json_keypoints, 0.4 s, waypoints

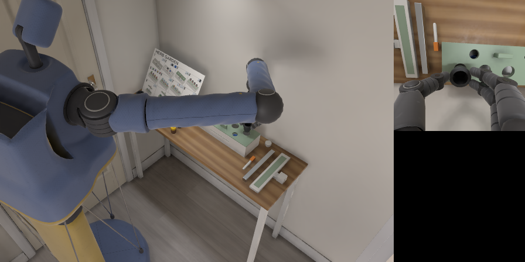R 725 -574 168, 0 0 -100, 28 96 0, 41, tips 0 -32 176, 15 31 178, -15 32 178. Base. Camera -536 -935 1441, 61 32 -72, 47 -88 0
{"arm": {"points": [725.2, -574.5, 287.9, 716.7, -603.7, 167.8, 733.6, -544.7, 167.9], "thumb": [0.0, -32.0, 176.2], "index": [15.2, 31.5, 178.0], "middle": [-15.2, 32.5, 177.8]}, "base": [0.0, 0.0, 0.000]}

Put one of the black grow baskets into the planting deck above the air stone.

{"arm": {"points": [724.8, -573.6, 284.2, 718.9, -596.3, 164.2, 731.7, -551.4, 164.2], "thumb": [0.0, -24.0, 174.1], "index": [15.2, 26.3, 176.4], "middle": [-15.2, 26.5, 176.7]}, "base": [-0.1, 0.2, 0.000]}
